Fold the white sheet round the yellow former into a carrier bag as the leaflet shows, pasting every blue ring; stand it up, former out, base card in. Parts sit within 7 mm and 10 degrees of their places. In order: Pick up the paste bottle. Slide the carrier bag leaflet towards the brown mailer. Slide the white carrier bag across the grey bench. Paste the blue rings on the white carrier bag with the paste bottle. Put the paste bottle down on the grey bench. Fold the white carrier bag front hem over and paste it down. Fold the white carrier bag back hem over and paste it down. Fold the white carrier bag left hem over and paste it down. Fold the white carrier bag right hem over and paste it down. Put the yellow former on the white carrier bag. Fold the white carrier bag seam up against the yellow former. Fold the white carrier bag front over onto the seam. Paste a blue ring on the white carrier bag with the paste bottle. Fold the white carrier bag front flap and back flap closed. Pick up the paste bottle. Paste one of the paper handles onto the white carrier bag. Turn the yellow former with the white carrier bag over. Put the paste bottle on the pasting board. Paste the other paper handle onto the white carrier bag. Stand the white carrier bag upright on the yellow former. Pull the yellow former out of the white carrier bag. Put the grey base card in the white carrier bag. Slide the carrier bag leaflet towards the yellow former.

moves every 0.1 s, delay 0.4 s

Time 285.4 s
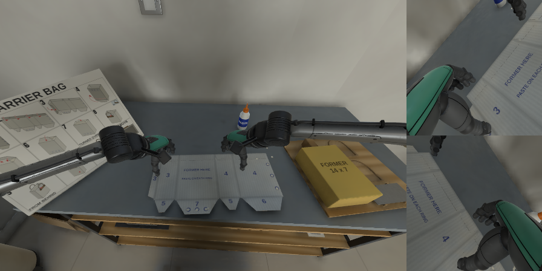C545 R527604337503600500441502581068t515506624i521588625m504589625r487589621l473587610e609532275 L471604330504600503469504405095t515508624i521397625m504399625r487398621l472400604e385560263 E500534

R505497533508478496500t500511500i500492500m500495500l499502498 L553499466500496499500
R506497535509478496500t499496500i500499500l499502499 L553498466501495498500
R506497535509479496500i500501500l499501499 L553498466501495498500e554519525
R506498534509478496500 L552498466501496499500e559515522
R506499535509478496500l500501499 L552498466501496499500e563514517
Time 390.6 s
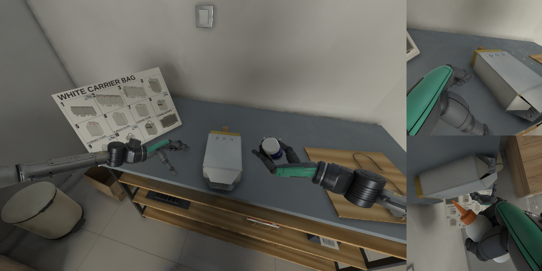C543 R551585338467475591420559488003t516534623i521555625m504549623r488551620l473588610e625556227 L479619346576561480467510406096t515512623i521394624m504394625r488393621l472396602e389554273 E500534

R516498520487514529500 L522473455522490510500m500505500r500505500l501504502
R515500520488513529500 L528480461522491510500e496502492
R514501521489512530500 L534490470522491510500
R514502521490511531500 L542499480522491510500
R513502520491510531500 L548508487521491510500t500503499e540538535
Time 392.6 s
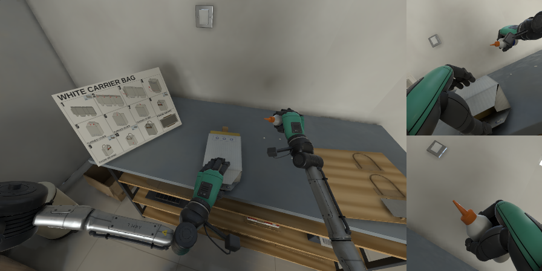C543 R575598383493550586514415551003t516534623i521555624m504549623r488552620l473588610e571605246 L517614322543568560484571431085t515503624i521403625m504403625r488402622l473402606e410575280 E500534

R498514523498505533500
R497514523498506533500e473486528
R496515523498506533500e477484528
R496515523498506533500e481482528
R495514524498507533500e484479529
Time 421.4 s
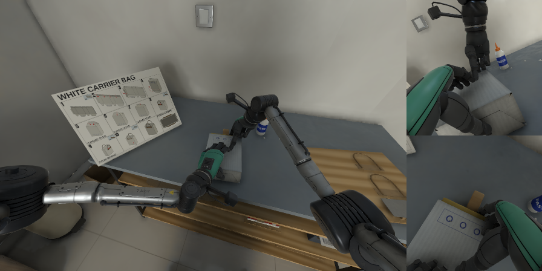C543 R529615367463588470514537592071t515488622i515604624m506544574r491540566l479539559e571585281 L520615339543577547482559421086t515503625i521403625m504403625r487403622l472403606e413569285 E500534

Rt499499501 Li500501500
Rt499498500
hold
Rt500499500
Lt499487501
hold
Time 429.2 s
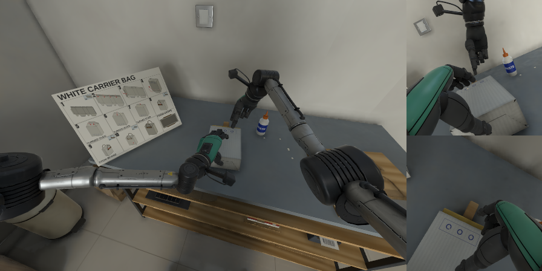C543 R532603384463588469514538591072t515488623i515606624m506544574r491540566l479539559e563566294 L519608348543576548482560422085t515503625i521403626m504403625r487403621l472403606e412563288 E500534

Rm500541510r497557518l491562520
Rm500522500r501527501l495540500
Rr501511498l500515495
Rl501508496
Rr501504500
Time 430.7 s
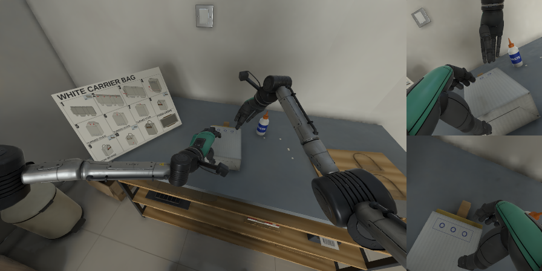C543 R540601380453587487523526594073t515503624i521590625m504593625r488593622l473595607e576582281 L507607350533586539480547414085t515503625i521403626m504403625r487403621l472403606e405552288 E500534

R541517509520518514500 L448492510481495515500e495473496
R541520513520518513500 L465494506487496510500
R541521514520519513500 L485497502494498505500
R540523514521519513500
R538522514521518513500
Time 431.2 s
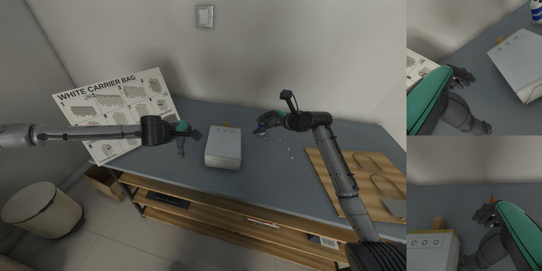C542 R563604379437567539552499586070t515504624i521589625m504589625r488590622l473592608e582598257 L476603355504600505482506402085t515503625i521403626m504403625r487403621l472403606e398535285 E500534

R527516509514513509500
R512507503506507504500
hold
hold
R491508514 L500500500
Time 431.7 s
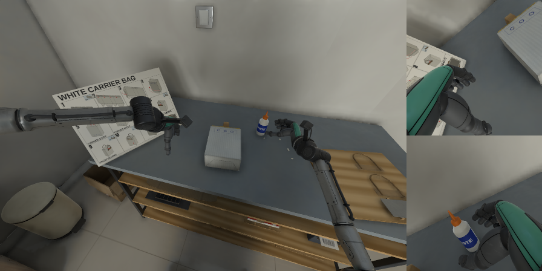C542 R581613386442536573574487565070t515504624i521589625m504589625r488590622l473592608e578602251 L472603355499600500483500401085t515503625i521403626m504403625r487403621l472403606e398533285 E500534

R482515528
R478514533
R479510530
R479506528
R480504526
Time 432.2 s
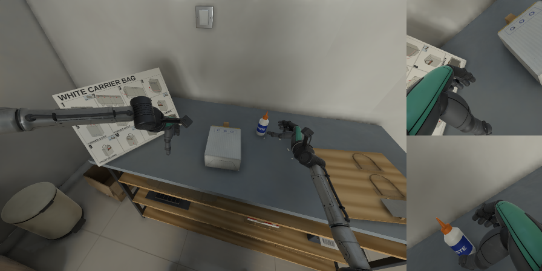C542 R579617393444533576577486563070t515504624i521589625m504589625r488590622l473592608e576600257 L472603355499600500483500401085t515503625i521403626m504403625r487403621l472403606e398533285 E500534

R488502516
R497501506
hold
Rt500503500i500497500m500497500r500498500l500495501
R500500499t500505500i500495500m500495500r500495500l500493501
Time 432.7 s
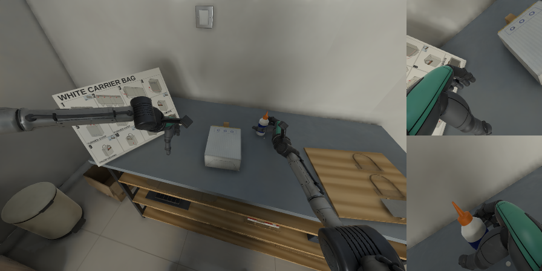C542 R570620406444533576577486562070t515504624i521589625m504589625r488590622l473592608e572592272 L472603355499600500483500401085t515503625i521403626m504403625r487403621l472403606e398533285 E500534

Rt500505500i500495500m500495500l500494500
Rt500505500i500495500m500495500r500495500l500496500
Rt500504500i500495500m500495500r500495500l500495500
Rt500504500i500495500m500495500r500495500l500495500
Rt500504500i500495500m500495500r500495500l500495500
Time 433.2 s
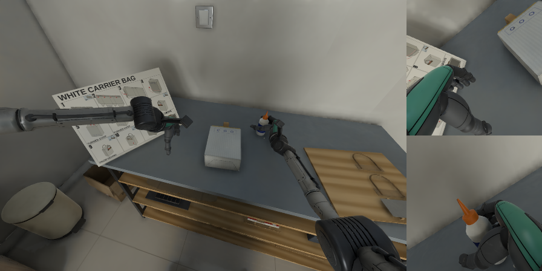C542 R570620406444533576577486562062t515508624i521585625m504585625r488586622l473584609e572592272 L472603355499600500483500401085t515503625i521403626m504403625r487403621l472403606e398533285 E500534

Rt500504500i500495500m500495500r500495500l500495500
Rt500504500i500495500m500495500r500495500l500495500
Rt500504500i500495500m500495500r500495500l500495500
Rt500504500i500495500m500495500r500495500l500495500
Rt500504500i500495500m500495500r500495500l500495500
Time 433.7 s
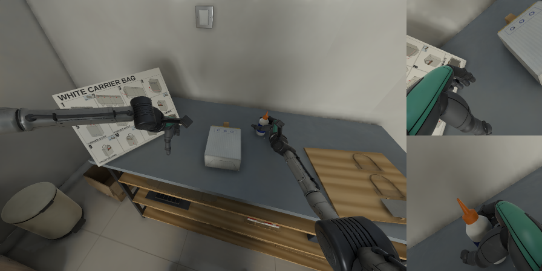C542 R570620406444533576577486562048t515514624i521577625m504577626r488578622l473577609e572592272 L472603355499600500483500401085t515503625i521403626m504403625r487403621l472403606e398533285 E500534

Rt500505500i500495500m500495500r500495500l500495500
Rt500505500i500495500m500494500r500495500l500495500
Rt500505500i500495500m500494500r500495500l500495500
Rt500505500i500495500m500494500r500495500l500495500
Rt500505500i500495500m500494500r500495500l500499500
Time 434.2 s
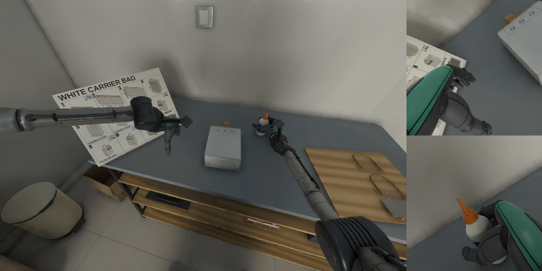C542 R570620406444533576577486562035t515520624i521570625m504570626r488571622l472569609e572592272 L472603355499600500483500401085t515503625i521403626m504403625r487403621l472403606e398533285 E500534

Rt500505500i500495500m500494500r500495500l500501500
Rt500499500i500495500m500494500r500494500
Ri500495500m500494500r500494500
Ri500500499m500494500r500494500
Rt500506499i500498499m500499499r500493500l500499500
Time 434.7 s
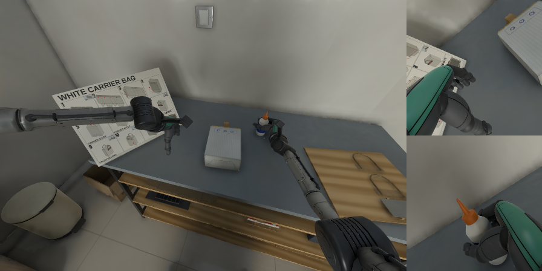C542 R570620406444533576577486562017t515528625i521561625m504559626r488562622l472565609e572592272 L472603355499600500483500401085t515503625i521403626m504403625r487403621l472403606e398533285 E500534

Rt501514497i500495498m500499498
Rt502521494i499490497m500497497
Rr500495498l500498500
Rt501514496r501494497
Ri500492497m500499500l501497499
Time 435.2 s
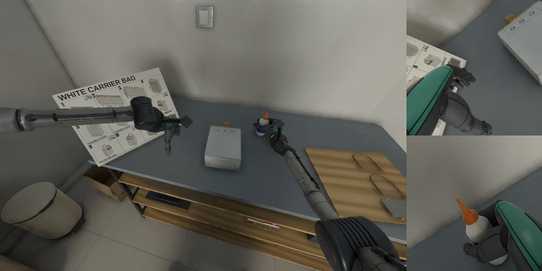C542 R570620406444533576577486562010t515530624i521557625m504553625r487553623l472565609e572592272 L472603355499600500483500401085t515503625i521403626m504403625r487403621l472403606e398533285 E500534

Rt500514496r501496498l501497499
Rr500497499
R499497500t501516495r500498499l501499500 L500499500
R496483500500498495500 L503499502502501498500
R493469499501496488500r501497499l501498500 L505498504503502496500
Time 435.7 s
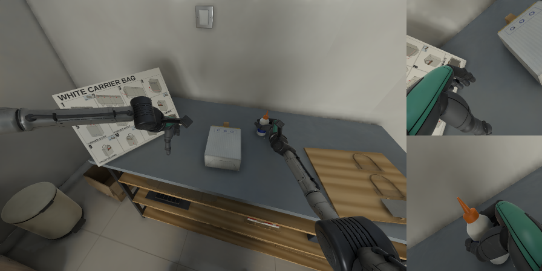C542 R570620406444533576577486562004t516533623i521554624m504550623r488551621l472563609e572592272 L472603355499600500483500401085t515503625i521403626m504403625r487403621l472403606e398533285 E500534

R490468499503494481500 L506498504503502496500
R486476498504492476500 L506497504504501496500
R484482499504491473500 L507498505504501496500
R483485498504490471500 L507498505504502495500
R481485498504490470500 L507497505504502495500
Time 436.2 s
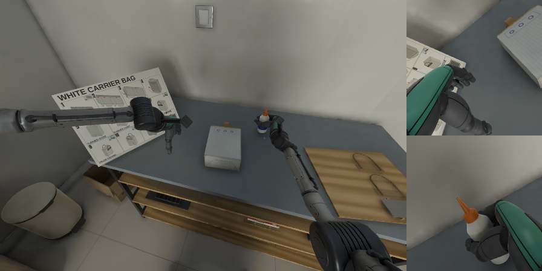C542 R567611406446540574570474566003t515533623i521554623m504549623r488551622l472563609e568595270 L474602357504600503481504402085t515503625i521403626m504403625r487403621l472403606e398534285 E500534

R481485498504490470500 L506497504504502496500
R481484499504489470500 L506498504504501496500
R482484499504489470500 L506499505504501496500
R482485499504490471500 L507498505504502495500
R481485499504490471500 L507497505504502495500
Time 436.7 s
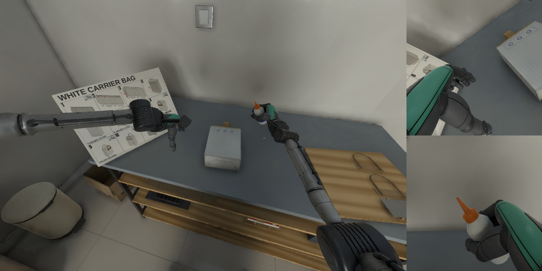C542 R558604405461561569535440572003t516533623i521554623m504549623r488551622l472563609e574593270 L478601360512599510479512403085t515503625i521403626m504403625r487403621l472403606e397536284 E500534

R481485499505489470500 L506498505504501496500
R481488498504488470500 L506498505504501496500
R481492498504488471500 L506498505504502496500
R480495499505487472500 L506498504504502496500
R480497499505487472500
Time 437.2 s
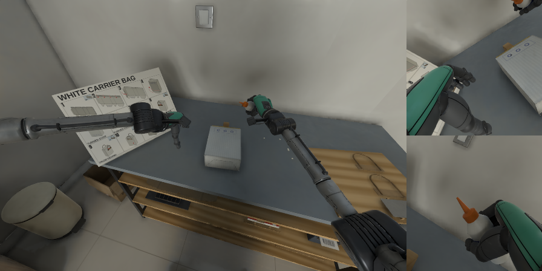C542 R550597405483571569489429570004t516533623i521554623m504549623r488551622l473563609e582586274 L481600362519597516478520405085t515503625i521403626m504403625r487403621l472403606e397539284 E500534

R480498499505487472500 L501499501
R479499499505486472500
R479499499505486472500
R479499499505487472500
R478499498505487472500
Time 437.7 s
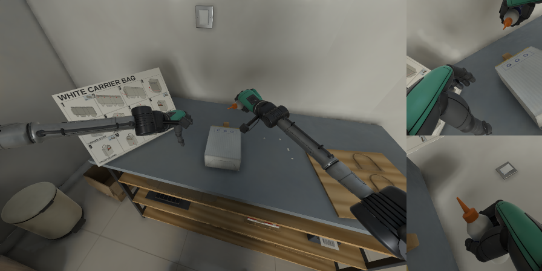C542 R541594405505567574439444556004t516533623i521554623m504549623r488551622l473563609e589574280 L484599364525595520477526406085t515503625i521403626m504403625r487403621l472403606e397541284 E500534

R478499498504486472500e495467517
R478499499504486472500e492467517
R479499499505487472500e488470516 Le500497500
R479502498505488474500t500515496l500497499e485476514
R486509498503492483500e488490508
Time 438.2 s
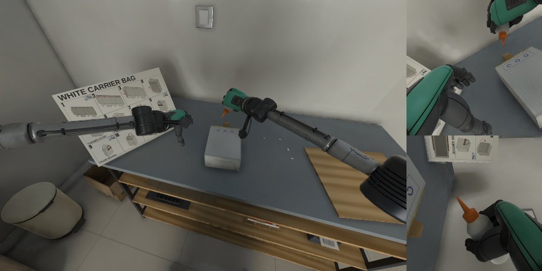C542 R530593405518553582407481533003t516533623i521554623m504549623r488551622l473563609e588559289 L484600365525595521477526406085t515503625i521403626m504403625r487403621l472403606e397541284 E500534

R494518498
R500515499
R501505500499500501500
hold
R499498499
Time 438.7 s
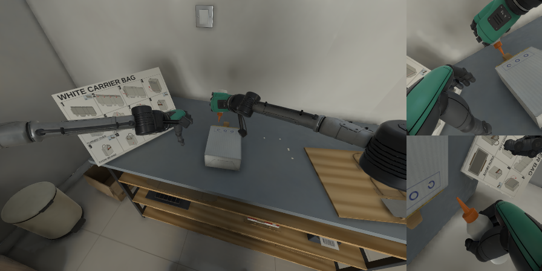C543 R521595405521539590403520515004t516533623i521554623m504549623r488551621l472562609e582552294 L484599364525595520477526406085t515503625i521403626m504403625r487403621l472403606e398540284 E500534

R499500499
R500505499
R501510498
R501510498
R501509499
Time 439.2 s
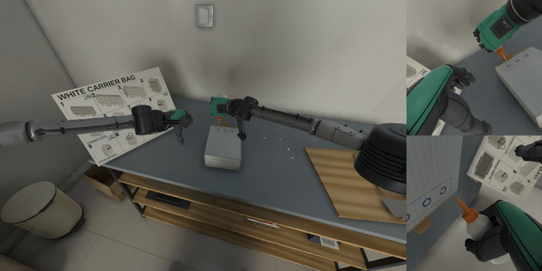C543 R521598405521540589403519514004t516533623i521554623m504549623r488551621l472562609e582552294 L484599364525595521477526406085t515503625i521403626m504403625r487403621l472403606e397540284 E500534

R500506500
Ri500494499l501498500
R499501499
R500500499
Ri499491497r500498499l501497499
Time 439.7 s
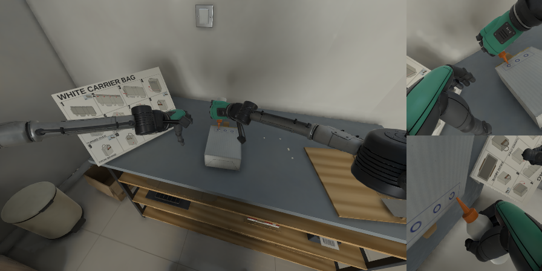C543 R522603405521540589403519514004t516533623i521554623m504549623r488551621l472562609e581555293 L484599364525595520477526406085t515503625i521403626m504403625r487403621l472403606e397540284 E500534

hold
R500499500
hold
hold
R501495499
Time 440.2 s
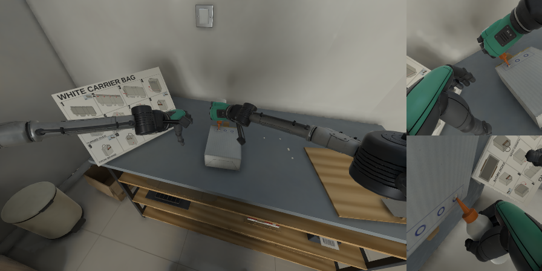C543 R522603405521540589403519514005t516533623i521555624m504549623r488551621l473563609e581555293 L484599364525595520477526406085t515503625i521403626m504403625r487403621l472403606e397540284 E500534

R503491499
R514493497
R522498496
R519502497
R508504498
R502505499
